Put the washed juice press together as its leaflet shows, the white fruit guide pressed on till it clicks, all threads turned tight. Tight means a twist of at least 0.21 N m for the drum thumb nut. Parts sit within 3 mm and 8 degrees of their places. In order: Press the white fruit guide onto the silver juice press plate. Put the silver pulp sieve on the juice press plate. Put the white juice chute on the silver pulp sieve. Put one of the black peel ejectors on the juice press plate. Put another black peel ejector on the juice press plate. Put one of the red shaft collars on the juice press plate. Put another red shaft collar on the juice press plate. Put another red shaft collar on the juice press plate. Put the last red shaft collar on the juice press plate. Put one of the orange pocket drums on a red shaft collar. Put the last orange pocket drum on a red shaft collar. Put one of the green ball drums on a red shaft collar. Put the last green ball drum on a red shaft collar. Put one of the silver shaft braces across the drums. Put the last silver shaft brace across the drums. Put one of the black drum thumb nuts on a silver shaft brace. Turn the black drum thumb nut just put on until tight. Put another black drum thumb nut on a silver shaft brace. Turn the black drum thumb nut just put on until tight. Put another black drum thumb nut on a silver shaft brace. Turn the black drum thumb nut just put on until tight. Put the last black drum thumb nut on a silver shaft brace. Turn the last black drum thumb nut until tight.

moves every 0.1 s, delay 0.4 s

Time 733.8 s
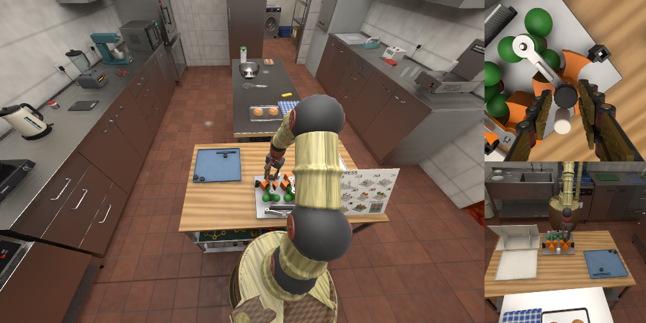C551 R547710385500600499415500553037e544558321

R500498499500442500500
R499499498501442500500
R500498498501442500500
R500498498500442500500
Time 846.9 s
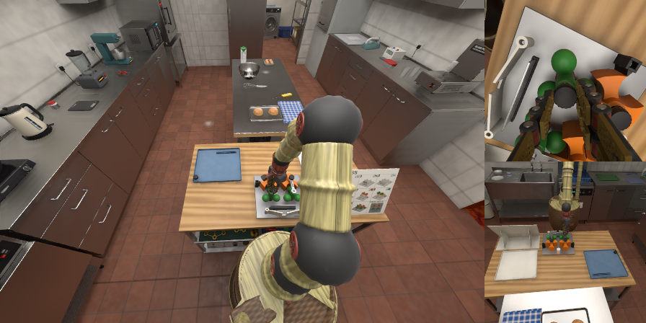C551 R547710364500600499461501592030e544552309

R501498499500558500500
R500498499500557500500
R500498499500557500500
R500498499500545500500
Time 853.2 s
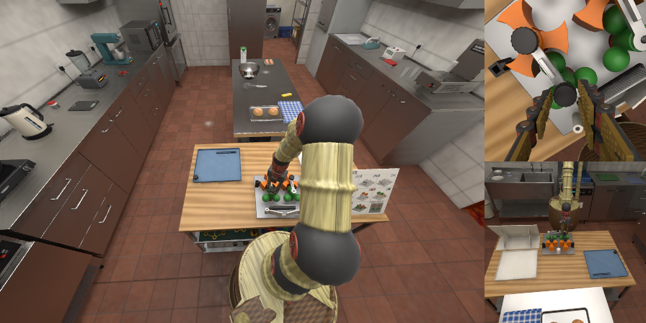C551 R547710364500600499585500448033e544551309

R500499499500503500500
R500499499500522500500
R500499499500543500500
R500499499500555500500
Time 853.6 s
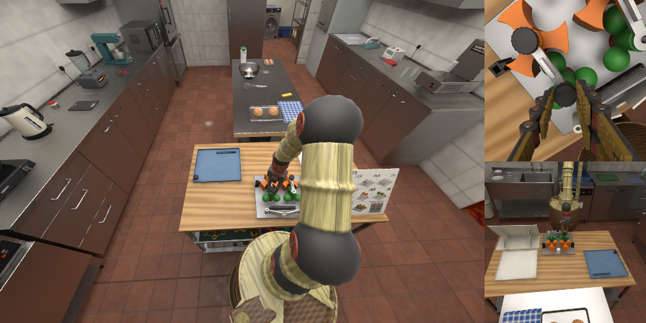C551 R547710364500600499585500448030e544551309

R500499499500557500500
R500499499500557500500
R500499499500557500500
R500499499500557500500
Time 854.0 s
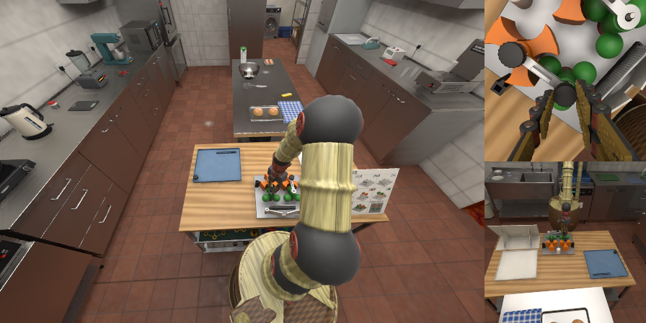C551 R547710364500600499559500419030e544551309

R500499499500557500500
R500499498500557500500
R500499498500558500500
R500499498500558500500
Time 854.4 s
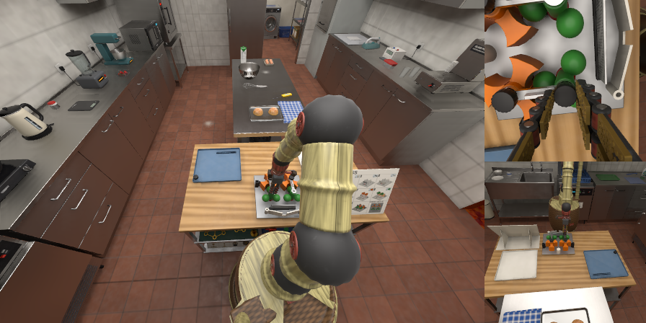C551 R547710364500600499484499401030e544551309

R500499498500557500500
R500499498500557500500
R500499498500557500500
R500499498500558501500
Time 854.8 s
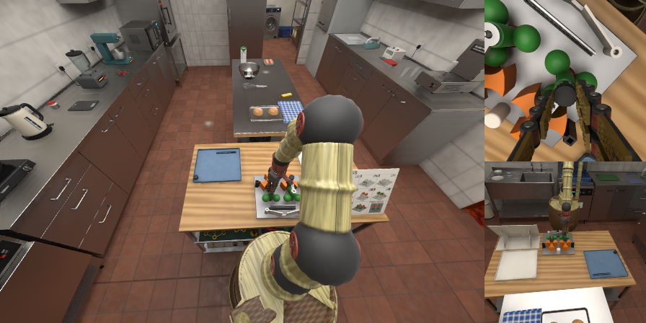C551 R547710364500600500418500442030e544551308

R500499498500557501500
R500499498500557501500
R500499498500557501500
R500499498500558501500
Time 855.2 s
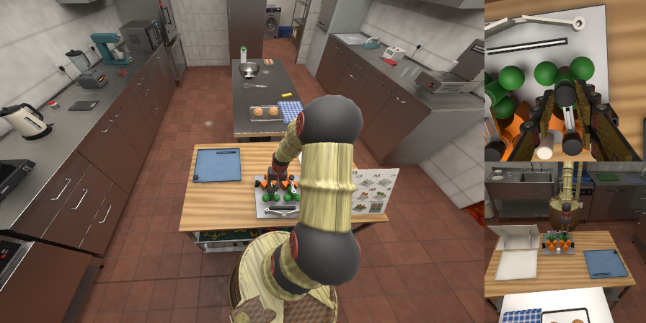C551 R547710364500600499402500518030e544551308

R499499498500558500500
R499499499500557500500
R499499499500557500500
R499499499500557500500
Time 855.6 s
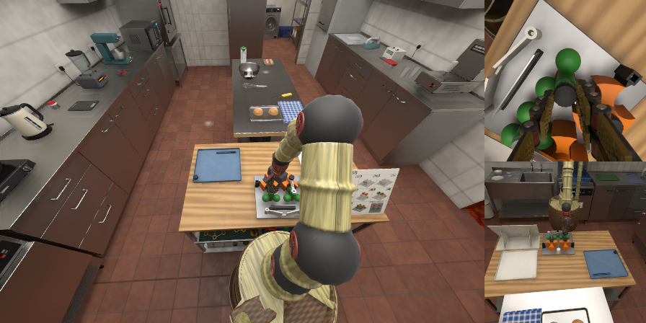C551 R548710364500600499444501583030e544551309

R500499499500558500500
R500499499501558500500
R500499499501557500500
R500499499500557500500
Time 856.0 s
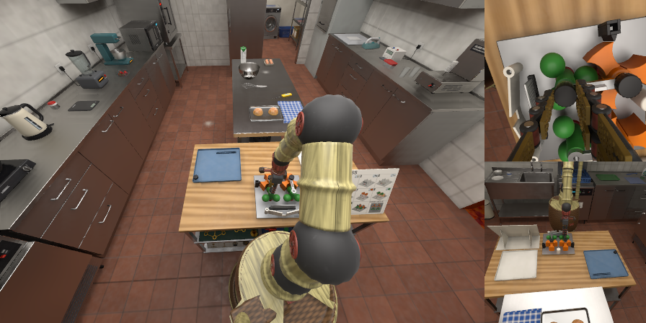C551 R547710364500600499520501598030e544551309

R500499499500554500500
R500499499500535500500
R500499499501515500500
hold
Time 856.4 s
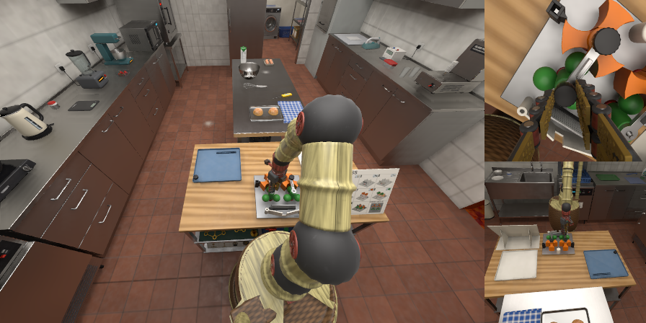C551 R547710364500600499584501554030e544551309

R500499499500500500500
hold
hold
R500499499500500500510
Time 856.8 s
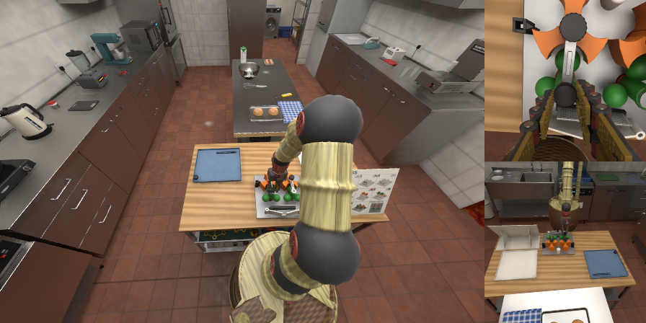C551 R547710364500600499599501516030e544551309

R500499499500500500507
hold
hold
hold
hold
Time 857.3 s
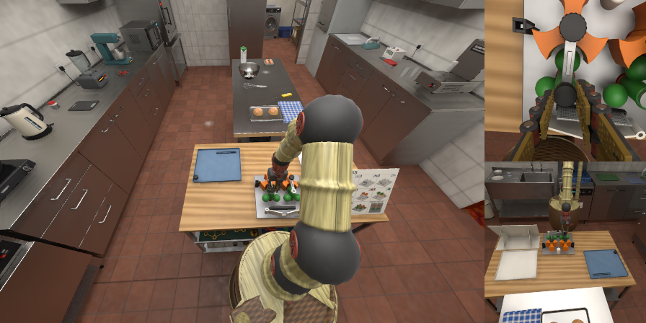C551 R547710364499600499599501516030e544551309

R500498499501488500500
R500498499501467500500
R500498499500450500500
R500498499500443500500
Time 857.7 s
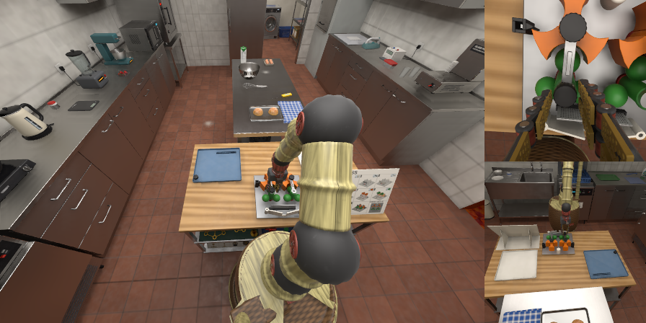C551 R547710364500600499599501516037e544551309

R500498499500443500500
R500498498500443500500
R500498499500443500500
R500498499500443500500
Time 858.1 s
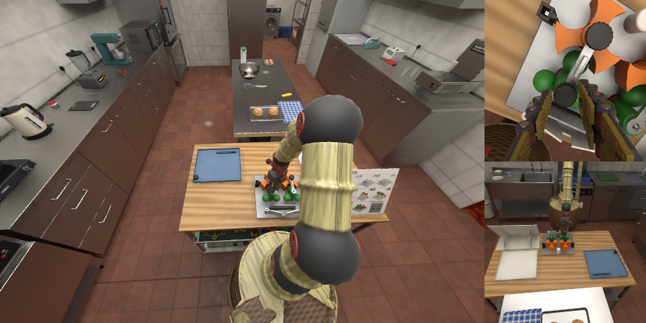C551 R547710364500600499580501560037e544551309

R500498499500443500500
R500498499500443500500
R500498499500442500500
R500499499500442500500
